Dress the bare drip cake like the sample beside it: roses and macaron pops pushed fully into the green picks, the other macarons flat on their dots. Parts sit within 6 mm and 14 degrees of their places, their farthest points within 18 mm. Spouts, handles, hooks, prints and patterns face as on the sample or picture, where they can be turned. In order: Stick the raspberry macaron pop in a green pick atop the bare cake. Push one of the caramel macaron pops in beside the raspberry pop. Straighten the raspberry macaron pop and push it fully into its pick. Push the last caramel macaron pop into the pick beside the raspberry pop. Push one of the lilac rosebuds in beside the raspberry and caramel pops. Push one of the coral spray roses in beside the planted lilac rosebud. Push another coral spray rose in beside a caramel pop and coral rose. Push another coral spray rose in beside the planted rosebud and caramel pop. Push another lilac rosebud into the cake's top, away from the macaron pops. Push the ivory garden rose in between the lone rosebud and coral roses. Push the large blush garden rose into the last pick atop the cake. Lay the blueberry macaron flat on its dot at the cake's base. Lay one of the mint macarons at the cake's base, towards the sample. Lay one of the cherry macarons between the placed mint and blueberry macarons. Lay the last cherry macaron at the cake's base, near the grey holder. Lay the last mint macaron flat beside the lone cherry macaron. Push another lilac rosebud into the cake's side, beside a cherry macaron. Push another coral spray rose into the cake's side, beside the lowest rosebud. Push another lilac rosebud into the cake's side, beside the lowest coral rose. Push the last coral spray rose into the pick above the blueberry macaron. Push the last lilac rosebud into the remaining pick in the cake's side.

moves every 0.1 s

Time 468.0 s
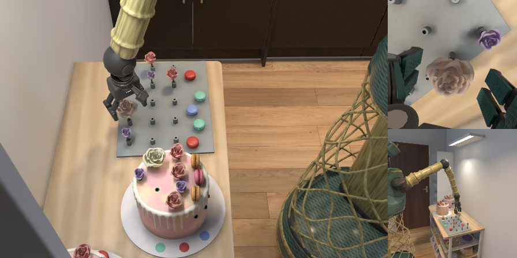C553 R451763466494599515416503445088e507599472

R499525504500500501500e491520497
R500517503e494514499
R501509502e497507499
Re499503499
R502500500
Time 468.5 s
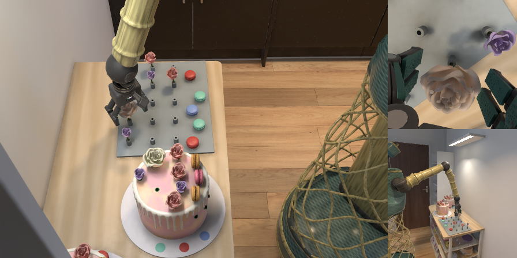C553 R451771467493599515417502445088e504606471

hold
R500500500500500500487
hold
hold
hold
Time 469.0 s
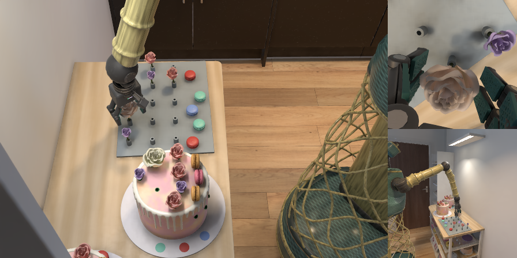C553 R451771467493599515417502445075e504606470

hold
hold
R501500500500500500497
hold
R501500500
hold
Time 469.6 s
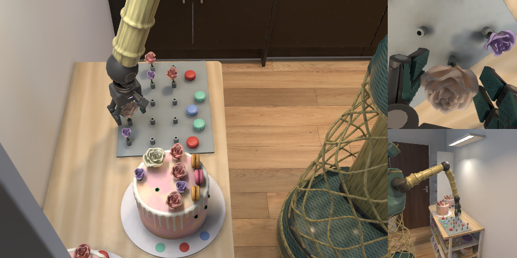C553 R451771467493599514417502445073e504606470

hold
hold
R500495500
R500489499
R500484499
R501481499500500500497
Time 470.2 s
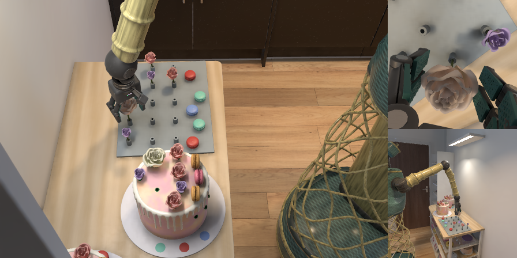C553 R451766467493599514416502445073e506603471

R500479499500500500496e507484506
R500477498500500500509e508483506
R501472495e511478505
R504467490e514475501
R509463477e517472492
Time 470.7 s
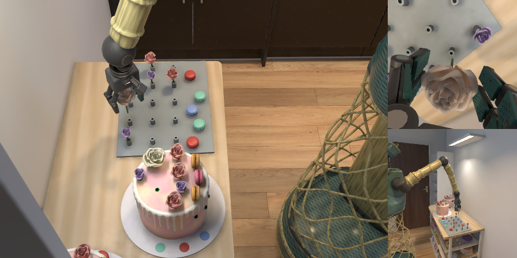C553 R451753465493599514416502445072e511592473

R513463465e520472483
R515466457500501500500e521474478
R516469455e521478476
R516472455e520480476
R516472454500500500500e521481477
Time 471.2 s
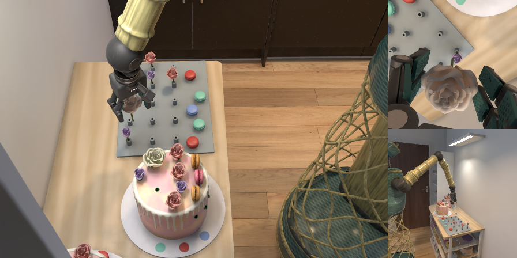C553 R460734441492599514416501446072e523578462

R517472454500501500500e521482478
R517472454e521483480
R517472454e521484481
R517472454e521485481
R517472454e521486482
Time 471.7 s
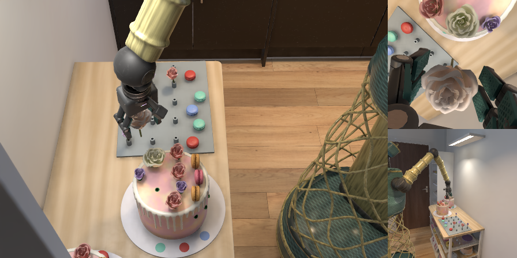C553 R470719416492599514415501447072e535569450

R516472454499501500500e521488482
R516474454e520490482
R517480453e518494480
R516497455500501500500e511504474
R514515459e503513470
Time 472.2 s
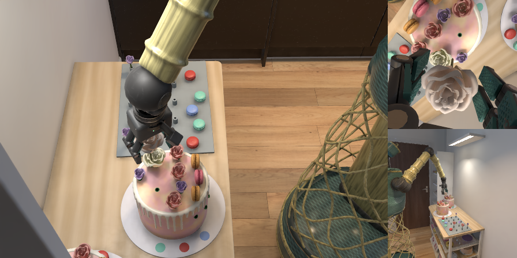C553 R479711390492599514414500448072e545565437

R509533474e494520474
R504541489e489524479
R502534499e489519487
R501521501e493512493
R501508500e497505498
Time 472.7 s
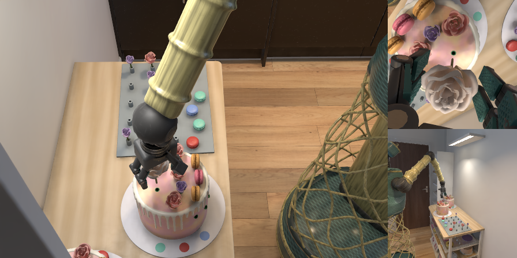C553 R480727386492599514414501448072e541575427

R501502500
hold
hold
hold
hold
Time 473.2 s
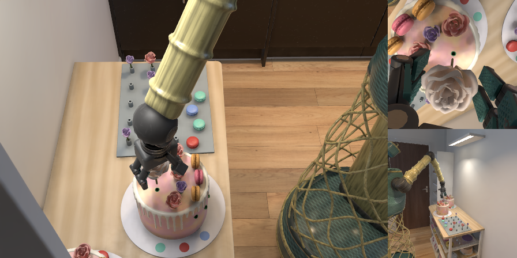C553 R480727386492599514415500448072e541576427

R500508501500501501500
R499515501
R499517501
R499515500
R500513500
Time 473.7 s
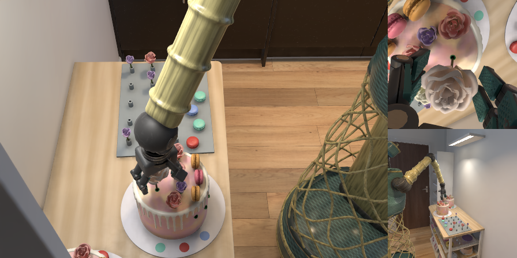C553 R480735386492599514414500449072e539580424

R500510500
R501507500
R501506500
hold
hold
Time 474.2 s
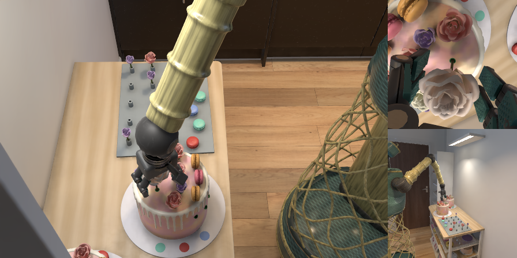C553 R480738386491599514414500449072e538583422

hold
R500500500500500500507
hold
hold
hold
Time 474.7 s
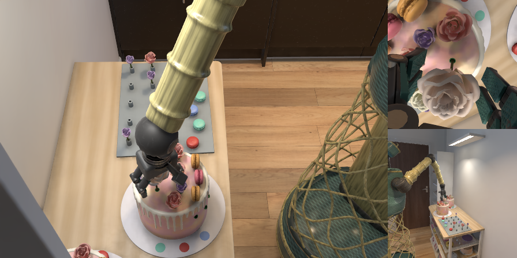C553 R480738386492599514414500449079e538583422

R500495499499500500500
R500487499497500499500
R501481500496500498500e495487523
R501480501496500497500e494488524
R498479503495500497500e491488531
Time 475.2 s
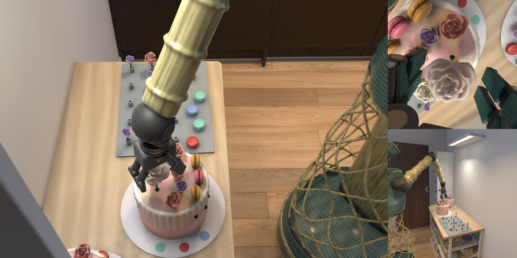C553 R480731386494599509414499449079e537578430

R495477508492500495500e484488547
R494480510492500495500e484491545
Re491497524
hold
R501500497
